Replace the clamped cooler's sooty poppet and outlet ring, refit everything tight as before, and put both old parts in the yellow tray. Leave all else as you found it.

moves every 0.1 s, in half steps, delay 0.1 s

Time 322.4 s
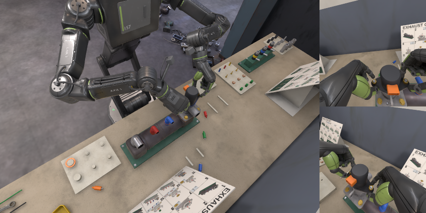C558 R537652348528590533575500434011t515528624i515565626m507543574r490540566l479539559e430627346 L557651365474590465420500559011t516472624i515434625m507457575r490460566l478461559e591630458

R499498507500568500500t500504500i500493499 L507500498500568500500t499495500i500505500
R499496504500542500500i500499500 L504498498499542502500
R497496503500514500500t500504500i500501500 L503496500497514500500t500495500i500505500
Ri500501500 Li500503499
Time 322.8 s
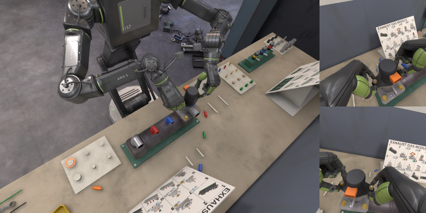C558 R537652349541590517538500407006t515531624i515562625m507544574r490540566l479539559e436630347 L558651364461590480453499589005t515468624i515439626m507457575r490460566l478461559e594628465

Rt501503499i501495499 Lt501494498i501507498m500500498r500499499l501500499
Rt500507498i501490498m500500497r500500497l500500497 Lt501491497i502509497m500500497r500500497l501500497
Rl501500497 Li501508498m500500497
Rt500506498i501492498m500500497r500500497 Lm500500497r500500497l501500497
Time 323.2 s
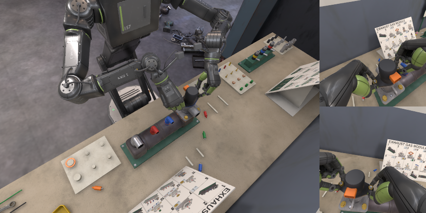C558 R536652349541590517538500407002t515535624i516560625m507544572r490540564l479539558e436630347 L558651364461590479453500589002t515466624i516441625m507457572r490460564l479461558e594628465

R497498503500504500500m500500497r500500497l501501498 L496498502500504500500m500500497r500500497l501500498
R497498503500524500500i501492498m500500497l500500498 L497500500503528500500m500500497l500500498
R498498506499544502500t501505499m500500497r500500497l500500498e543502504 L500500497503552500500m500500497r500500497l500500498
R498500509499554502500m500500497r500500497l500500498 L498500496500562500500
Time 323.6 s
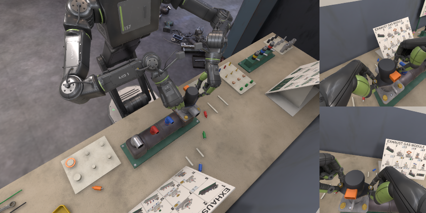C558 R536652349542590514531500405001t515535623i516560625m507544569r490540561l479540555e438630347 L558651364460590483461500592002t515465624i516441625m507457569r490460561l479461555e594627465

R498500509500558500500 L495502496500566500500t500493498m500500497r500499497l500499498
R498502509500558500500m500500497r500501498l500501498 L495502496502566501500
R499502507499552502500t502503499i501493498 L495502496502562501500t500495498i501505498
R499502504499534502500t500501500i500498500m500500501r500500501l500500501 L493502499502540501500t500498500i500502500m500500501r500500501l500501501
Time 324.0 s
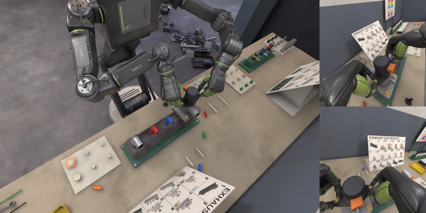C558 R536651349544590496490500401001t514536623i515560626m507544566r491540558l479540553e451632350 L558651364457590503508500600002t516466624i516442625m507456566r491459558l479460553e592626459

Rt499498500i500501500 L493502502500514500500t500501500i500498500r500501501
Rt499496500i499503500 Lt500503500i499496500r500501501
Rt499494500i499505499 Lt500505500i499494500m500500501
Lt500504500
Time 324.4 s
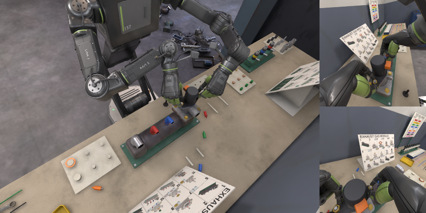C558 R536651349543590489475500403003t514536623i515562626m507544567r491540559l479540554e456632352 L558651364457590510525501597004t515468624i516441625m507456567r491460559l478461554e591626455

Rt499495501i500503500
Rt499495501 Li500496501
R499500502500494500500 L499502502502494501500t501500500i500495501
R500502497500464500500t499495501e455490482 L499502504501464498500i499495501
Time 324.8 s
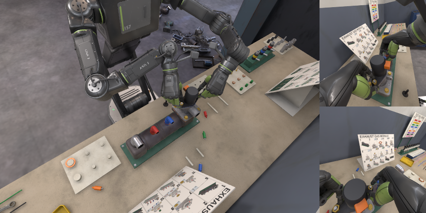C558 R536651349542590489475500403008t514533623i515566626m507544567r491540559l479540554e456632351 L558651364457590510525501597009t515471624i516438625m507456567r491460559l478461554e591626455

R498502493500432500500t499495501 L499502507501432498500i499495501
R495502493500420500500 L498502509500420500500e514508550
R498502493501418498500t497496501 L498502509500418500500i499496501e503518528
R502498491501416498500t499500501m500500501r500500501 L497502507500416500500
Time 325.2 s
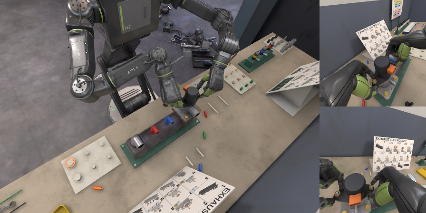C558 R536652349542590510523500403012t514528624i515566626m507544567r491540559l479540554e438629347 L558651364457590490477500597011t516471624i515434625m507456567r491460559l478461554e594628465

R502496494501418498500t500502500l500499501 L495498506500418500500i499500500
R501492496500446497500m500500501 L496494505498446499500i500502500m500500502r500500502l501500502
R498494499t501502499 L499494502498480499500t499500500m500501503l501501502
Rm500500501 Lt499501500m499500505r499499504l500500502
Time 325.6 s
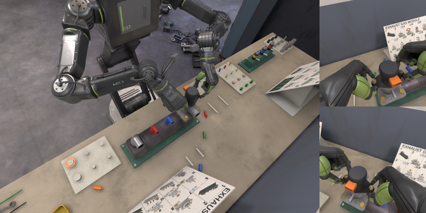C558 R537652349533590528565500424011t514529624i515567626m507544568r491540560l478539554e431627346 L558651364467590472435500576011t516471624i515434626m507457568r491460560l479461555e592630463

Rt501500500m500500502r500500502l501500502 L500496503m499500504r499499504l500500502
Rt501499501r500500504 Ll500500502
Rt501498501m499500502 Lm500499502r500500502
Rm499500502r499500503l500500502 Lr500500502l500500502
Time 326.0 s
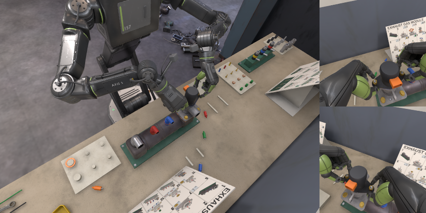C558 R537652349533590528565500424011t515529624i515567626m507544569r491540562l479539556e431628346 L558651365467590472435500576012t515472624i515434626m506457573r490460564l479461557e592630463

Rt500499500
R499498502500496500500i500499500m500500502r500500502l500500502 L499498502500498500500t500499500m500500501
R502498501500478500500m500500502r500500501l500500502 L497498503500480500500r500500501
R503496500500460500500t500505500i500494500m500500503r500500501 L495498506500462500500t500496500i501507500l501500501
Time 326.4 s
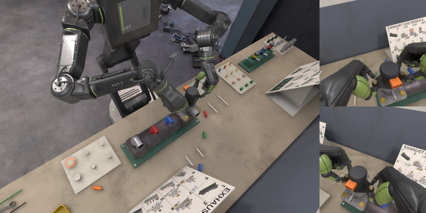C558 R537652349532590530567500426012t515528624i515567626m506544572r490540566l479539558e430627346 L558651365467590471433500574012t515472624i515435626m506456574r490460566l478461559e592630461

R501496498501468498500i500493500 L495498503500468500500t500496500
R498498499500486497500i500497499 Lt500496500
R497500503t500502500i500497499 Lt500496500
Rt500504499i501492498m500500499r500500499l500500499 Lt500499500i500504499
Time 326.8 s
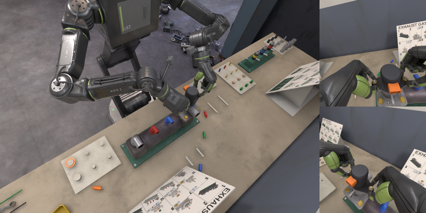C558 R537652348527590535580500440006t515532624i515562626m506543574r490540566l479539560e430627345 L557651364473590466421499561005t515468624i516440626m506456574r490460566l479461560e590631459

R499498504t501507498i502488497m500500497r500500497l501500497 Lt500495498i501508497m500500498r500500498l500499498
Lt500498500i500501499m500500499r500500499l500499500
Rt501506498m500500497r500500497l501501497 Lt499500500i500502499
Rm500500497r500500497l501501497 Lt500496499i501506499l501500500
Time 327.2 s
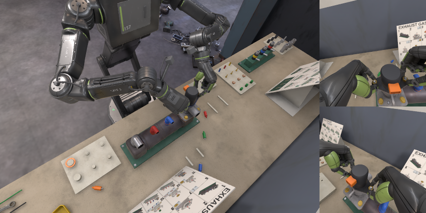C558 R537651348527590535580499440002t515534624i516559625m506544572r490540563l479539557e430627345 L558651365473590466421499562003t515467624i516441625m506456573r490460565l479461559e590631458

Rm500500497r500500497 Lt501492498i502511497m500500497r500500497l500500497
R499500504502504501500m500500497r500500497l500500498e501494498 L500498503498504499500l501500497
R497502507500532503500m500500497r500500497l500500498 L502500501500532500500m500500497r500500497
R492502509500564503500 L501500498502564501500t500493498i501508497m500500497r500500497l501499498
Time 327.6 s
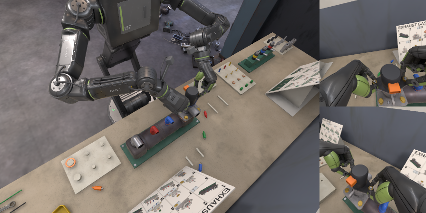C558 R537651348527590535579499439002t515534624i516559625m506544568r490540560l479540554e430626345 L558651365473590466422500563002t515466624i516442626m506456571r490460563l479460557e591631459

R494502511500580503500t501506498m500500497r500501498l500501498 L503500497500578500500t500494498m500500497l500500498
R494500511500584500500m500500497r500501498 L503500497500582500500t500495499i501507498m500500497r500500497l500500498
R495500509500584500500 L501500496500584500500t500493498i501509497m500500497r500499498l500500498
R497500510500580500500t502504499i501492498r500501499 L498502496499580502500t499494498i501507498
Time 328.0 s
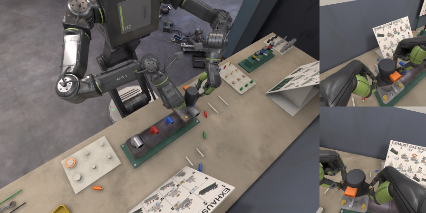C558 R536651349542590513529500404001t514535623i516559625m506544564r490541557l479541552e440629347 L558651364458590489472499596002t516466624i516442626m506456567r490460560l479460554e594627463

R498500509499554502500t501501500i500497499m500500501r500500501 L496502499499552502500t499498499i500503499m500500501r500500501l501500500
R499502504499522502500t500499500i500501500 L496502502t500501500i500498500l500500501
Rt500496500i500503499 L495502503500504500500t500503500i500496500
Rt500495500i500504499 Lt500504500i500494500l500500501
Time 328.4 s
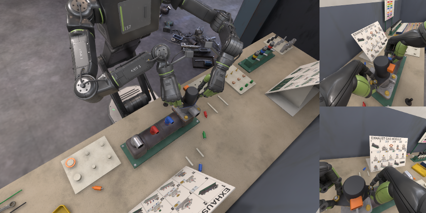C558 R537651349544590499498500400002t515536623i516561626m506544565r491541558l479541552e448631349 L558651364456590501503501600004t516467624i516441625m506456568r490460560l479460554e593627460

Ri500503500 Lt499505500i499492500m500500502r500500502l500500502
Rt499495501 Lt499503500i499492500r500501503l500501504
Rt499495501 Li499493501m500500502r500501503
R499500502500496500500 L499500502503496500500i499494501m500500502r500500502
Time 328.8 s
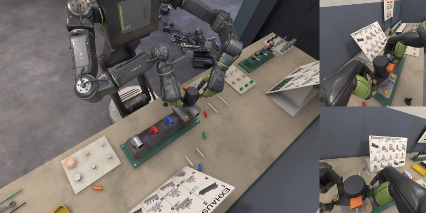C558 R536652349544590499498500400006t515533622i516565625m506544565r491541558l479541552e448631349 L558651364456590501503501600011t515472624i516436625m506456569r490460562l478460556e592627460

R498500499500468500500t498494502e463490488 L500502503503468500500m500500502r500500502l501500502
R499500494500436500500 L499502507501436498500m500500502e507506529
R498502493500420500500t497495501 L495500509500420500500i499498500m500500502r500500502
R499502494501414498500i500501500m500500501l500500501 L492494507498414499500i500502500m500500502
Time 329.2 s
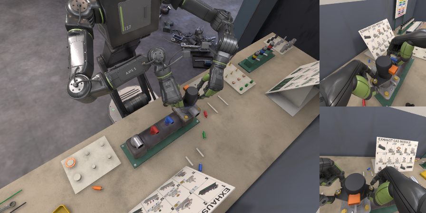C558 R537652349542590510522500402009t516531624i516565626m506544565r491541558l479541552e441629347 L558652364457590492480499598014t515472624i515431626m507456572r490460565l479461559e593628464

R502496494501412498500t499501500m500500502r500500501e449472490 L492496507498414499500i500503500
R504494495500416497500t501503500 L493496505497416500500i500503500m500500501
R505496497501420496500i499499500l500499501 L495496506499418502500i500502500
R505496497503434497500 L493494505500434500500
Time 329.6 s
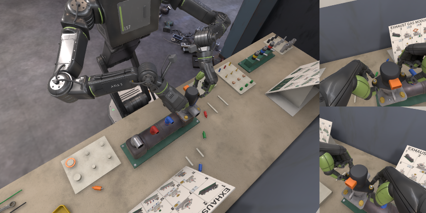C558 R537652349525590535580501440011t514529624i516567626m507544567r491541559l478541552e430624345 L557651365473590465420500561013t515472624i515433626m507456574r490460566l479461560e590632457

R503496503500464497500i500498499 L495496503500464500500
Ri501497499
R499496507 L501498506
Ri501496499
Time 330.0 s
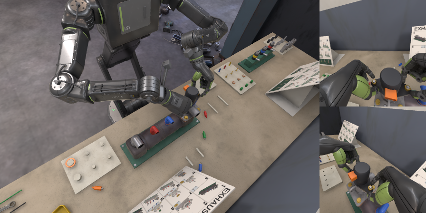C558 R537652348517590540592500460011t514530624i515568626m507544567r491541559l478540553e432624345 L557651365482590460408500540013t515472624i515434626m507456574r490460566l479461560e587633452

Ri501495499
hold
Ri501494499
Ri502494499
Rt501503501i501498500m500499507r499500507l501499507 Lt500495500i501506500
Ri501499500
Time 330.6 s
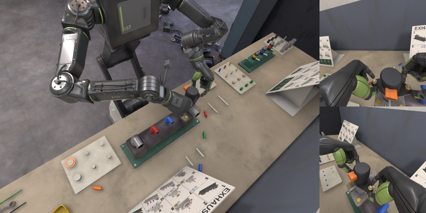C558 R537652348518590540592500460010t514531624i515568626m507543568r490540560l478539555e432624345 L557651365482590460409500540011t515472624i515435626m507456574r490460566l479461560e587633452

Rt501504500 Li500506500
Ri500494499l500500501 Lt500495500i500504500
Rt501507498i501490498m500501498r500500498l500500498 Lt500497499i500504499r500499500l500500499
Rt501507497i501489497m500500497r500500497l501500497 Lt500493498i501508497m500500497r500500498l500500498
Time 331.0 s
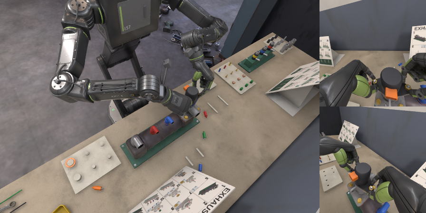C558 R537652348518590540592500460005t515534624i515564625m507543573r490541565l479539559e432624345 L557651365482590460409500540004t515467625i516440626m507456574r490460566l479461560e587633452

Rt501507498m500500497 Lt500497500i500502500m500500501r499500500l499500500
Rt500505498i500497499m500500497r500500497l501501497 Lt500501500i500501500l500500501
Rt500502499i500500501m500500497r500500497 Lt500498499i501505498m500500501l500500501
Rm500500497l500500498 Lt500494498i501509497m500500497r500499497l501500497
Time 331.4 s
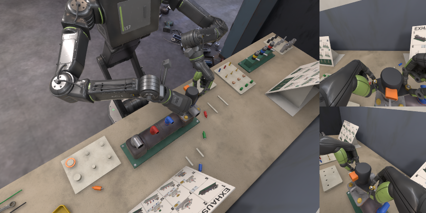C558 R537652348518590540592500460002t515535624i516560624m507543569r490541561l479540555e432624345 L557651365482590460409500540003t515466624i516440626m507456574r490460566l478461560e587633452

R497498503500512500500t500502500m500501498r500501498l500501499 L500500500500512500500r501500497l501500497
R496500505502542501500t500504500i500499500e489514504 L501500498501544498500t500493498m500500497r500500497
R493502505500568503500t501503500i500500499 L504500498501570498500i501508497m500500497r500500497l501499498
R492502507499580502500i500499499 L504502498500580500500m500500497l501499498
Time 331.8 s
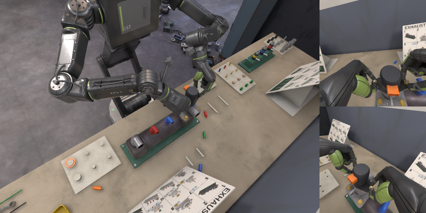C558 R537651349528590534577501436002t514536624i516561625m507544567r490541560l479540554e430625345 L558651365472590468424499565001t515465624i516441625m507456570r490460562l479461556e591631459

R494502508499584502500i500498499 L503502497500582500500m500500497r500500497l500499498
R495500506500584500500t501503499i500496499 L504500495500584500500
R495498506500574500500t500502499i500497499 L502500494499574502500t500496499i501506499l500500499
R499498504498542499500t500501500i500499500 L500500497499540502500t500499500i500501500m500500501r500500501l501500500
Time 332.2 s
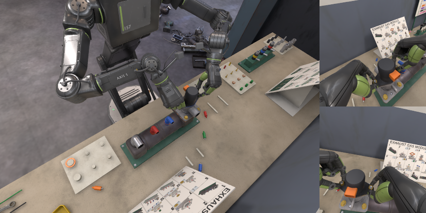C558 R536652349542590513528501404003t515536624i516561624m507544567r490541560l479541554e438628346 L558651364458590489474500596002t516466624i516442625m507456568r490460559l479460554e594628464

R500500503497514500500t500499500i500502500 L497500500499512502500t500501500i500498500l501500501
Rt501497500i500504500 L496500502500502500500t499503500i499496500
Rt501497500 Lt500503500i500495500
Ri500501500
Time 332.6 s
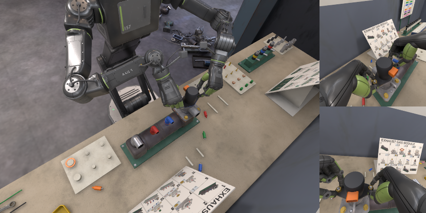C558 R536652349543590509522500402005t514534624i516564625m507544567r490541560l479541554e440629347 L558651364457590491479500598005t516468624i516439625m507456569r490460561l479460555e594628464

Ri500497500 Li500497500
Rt501499500i500497500
R499498502500488500500 L497500503500490500500i499498500
R501500498502454501500t501498501 L498500506501456498500e495518503
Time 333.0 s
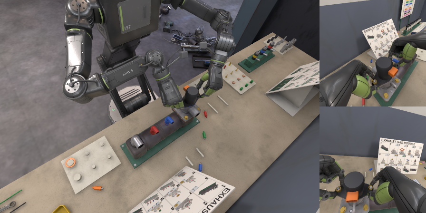C558 R537652349542590511526500403006t515533624i516563625m507544567r490541560l479541554e439629346 L558651364457590489476500597009t516469624i516436625m507456569r490460561l479460555e594628464

R501500496502426501500t500499501 L495500509501424498500
R499498494501416498500 L491496508498414499500m500500501r500500501
R501498496501414498500 L491494505497414500500t499502500m500500502r500500502l500500502
R505498497501418498500e499480494 L492494504497416500500m500501503e472512436
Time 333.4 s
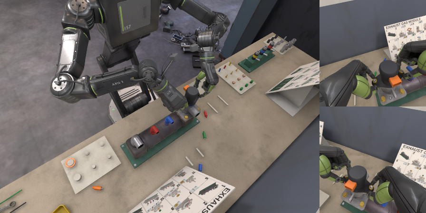C558 R536652349528590533575501434008t515531625i516564625m507544567r490541560l479541554e430625345 L557651365470590468426500567010t516470624i515435625m507456570r490460562l479460556e590633460

R508498499500424497500 L495496503500420500500m499501504r500500502e469502426
R506498502500448497500t500501500i501498500 L496496505500446500500t500501500r500500502l500500502
R502498507501478498500t500501499 Lr500500502
Lt501501500r500500502
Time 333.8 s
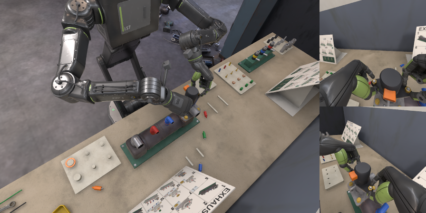C558 R537652348515590541594500466007t515532625i516562625m507544567r490541560l479541554e433624345 L557651365485590459406500534011t514472624i515434625m506457573r490460564l479460558e586633450

L500498503l500501501
hold
hold
Lm500499501
R499500502500502500500
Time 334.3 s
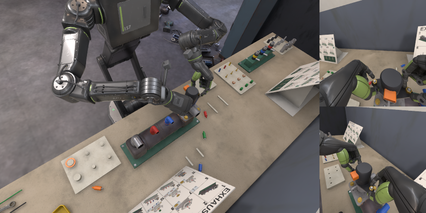C558 R537652349515590542594500467006t515533624i517561625m507544567r490541560l479541554e434624345 L557651365485590459406500534012t515473624i515434625m506457573r490460565l478461559e586633450

R496500502499528502500i499500499e486506501
R493502505499560502500e481528508
R491502508499578502500i499501500e495560519
R491502508499590502500e526576529
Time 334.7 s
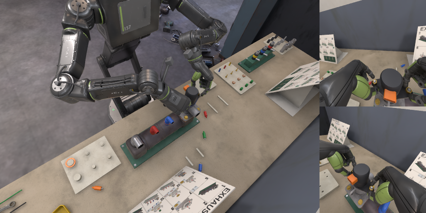C558 R537652349525590535581500441006t515533624i516561624m507544567r490541560l479541554e431626345 L557651365485590459406500534012t515473624i515434625m506456574r490460565l478461559e586633450

R493500505500590500500t500503501i499505502m499499507r500499506l500499505e541558526 Lt500496500i501504500
R497496503501556498500t500502500i499500500
R499496502500520500500t500507498i500494498m500500502r500500502l500499501 Lt499496500i500504500
Rt500507498i501491498m500500497r500500497l501500497 Lt500496500i500504500
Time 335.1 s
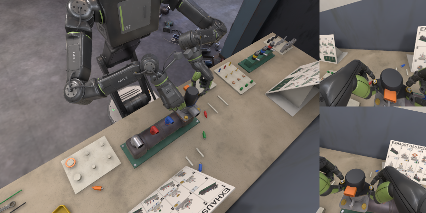C558 R537652349540590519542500409004t516535624i515563624m506543573r490541565l479539558e437638350 L557651365485590459406500534008t515470624i516438625m506456574r490460565l478461559e586633450

Rt500506498i501495499r500500497l501500497 Lt500496500i500504500
Ri500496500m500500497r500500497l501501498 Lt500499500i500501500
Rt500506498i500495499m500500497r500500497l500500498 Lt500496499i500504499m500500499
Rm500500497l500500498 Lt501492497i501508497m500500497r500500497l501500497
Ri501495498m500500497r500501497l500500498
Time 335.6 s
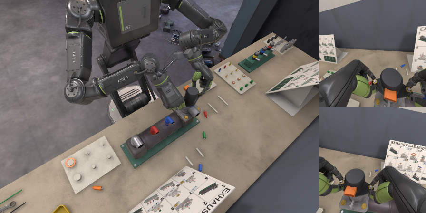C558 R537652349540590519542500409001t515536623i516560625m506543567r490540560l479540554e437638350 L557651365485590459406499534005t515468624i516440625m506456574r490460565l478461559e586633450

Rt501507498m500500497l500501498 Lt500492498i501508498m500500497r500500497
R497498503500506500500r500501498 L499498502498508499500t500493499m500500497r500500497l501499498
R498498506500528500500m500501498r500501498l500501499 L500500500500538500500m500500497l501499498
R499498507499550502500 L504500498501568498500m500500497r500500497l500500498
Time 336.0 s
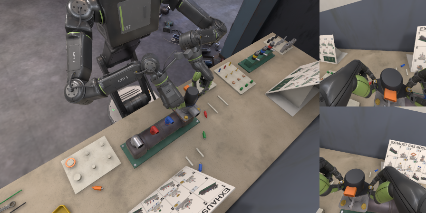C558 R536652349540590518541500409001t516536623i516560624m506544564r490541558l478541552e437638350 L557651365484590459407500536002t515465624i516441625m506456570r490460562l479461556e586633451

R499498507499558502500 L505502497500580500500i501508497m500500497r500500497l500500498
R499500507500560500500 L505502497502584501500
R499500507500562500500 L504502495502584501500m500500497r500499498l500499498
R498502506499556502500t502504499i500495499r500501499l500501499e564492516 L501500496500576500500t499496498i501505498m500500498
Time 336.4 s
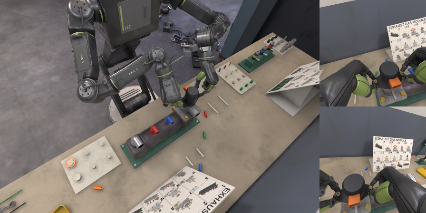C558 R536651349544590499496501400001t514537623i516561624m506545563r490542556l478541552e453640354 L558651365463590478446499584002t516465624i516441625m506456567r491460558l479460553e593629464

R497502503499534502500t501501500i500498500r500501500l500501500 L498500496497544500500t499498500i500502500m500500501r500500501l500500501
Rt499498500i500501500r500499500l500500501 L496500499499516502500t499501500i500499500
Rt499496500i500503500r500499500l500499501 Lt500502500i500496500
L494500501500500500500t500505500i500495500m500500501
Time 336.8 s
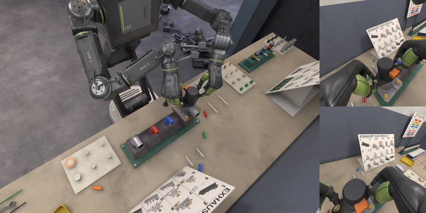C558 R537651350543590489475500403002t514537623i516563625m506544563r490542557l478542552e458639355 L558651364458590488472500596004t516467625i516440625m506456567r491460559l479460553e593628464

Ri500501500 Lt499505500i499494500m500500502r500500502l500500502
Ri500498500 Li499495501m500500502l500500503
Lm500500502r499499504l500500503
R499500502500488500500t499498501 L497498500500492500500i500499500m500500502r499499504l500500503
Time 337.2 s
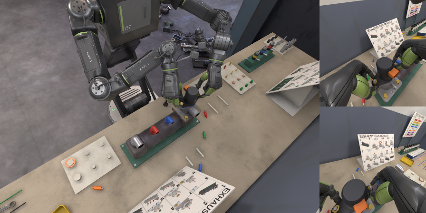C558 R536651349543590489475500403004t515535623i516564625m506544563r490542556l478541552e458639355 L558651364458590488472500596012t515472625i515434625m506456569r491460561l478460555e593629465

R500502497500450500500e442492476 L496498505501462498500i500501500m500500502
R498502493500414500500 L494498508501432498500m500500502r500500502
R496502492502398501500t498497501 L491496505498418499500i500501500m500500502r500500502l500501501
R499502492503394500500 L490496502497418500500m500500502e481510454
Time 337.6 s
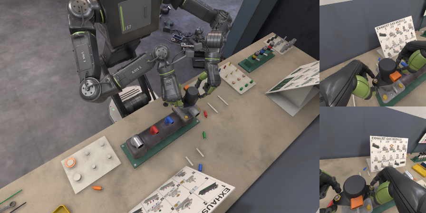C558 R537651349542590508518500402004t516535623i516563625m506544563r490542556l478541552e441637350 L558652365465590475441499580013t515472624i515434626m507456571r490460565l478460558e592630462

R501500493503400497500e431474483 L493496502498424499500m500500502r500500501
R504498495501410496500t499500500e460468486 L495496503500428500500l501500501
R504496498500438497500t501501499i501499499 L496496505500450500500m500500501
R503496503500474497500i501498499
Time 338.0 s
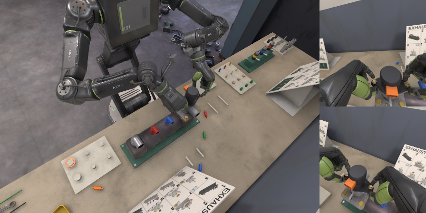C558 R537652348527590534577501436007t513532624i515564625m506544563r490542556l478541552e432631347 L557651365483590459407500538012t515472624i515434626m507456573r490460566l479461559e587632451

R502496507500494497500i501497499 L501498506501496498500m500500501
hold
L499498502500500500500
hold
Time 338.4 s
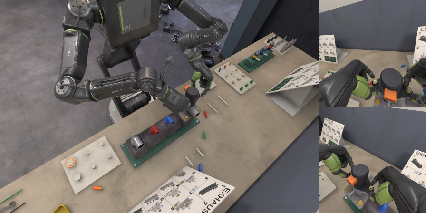C558 R537652349526590535581500441005t514533623i516563624m506544563r490542556l478541552e432631347 L557651365486590459406500533013t515473625i515434626m507456574r490460566l479461560e586632450

Ri500498499
hold
Ri500498500 Lt500499500i500501500
L500500503500518500500
L503500500500542500500
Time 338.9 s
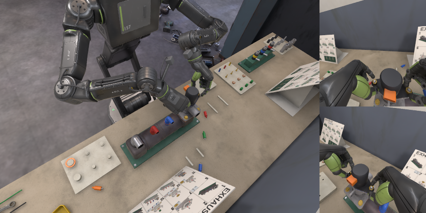C558 R537652349526590535581500441005t514533623i516561624m506544563r490542556l478541552e432631347 L557651365485590459406500533012t515472625i515434626m507456574r490460566l479461560e586632450

L507498501500554500500
Rt501498502i499503501m500499506r500499505l501499504 L506498499500556500500t500497500i500503500
Rt501501501i499504501m500499511r500499510l501498508 L503496500500540500500t500495500i500506500
Rt501502501 L502496501500518500500t500495500
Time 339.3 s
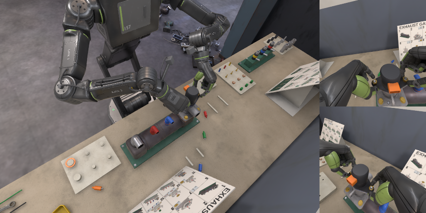C558 R537652349526590535580500441005t514532624i516561624m507543566r490541559l478540554e432631347 L558651365471590468426500567009t515470625i515436626m507456574r490460566l479461560e592630461

Ri499500500 L499498502t500499500i500502500
Rt501505498i500495499m500500499r500500499l500501499 Lt500494498i501506498m500500499r500500499l500500499
Rt501507498i501493499m500500497r500500497l501500497 Lt501491497i502510497m500500497r500500497l500500497
Rm500500497l501500497
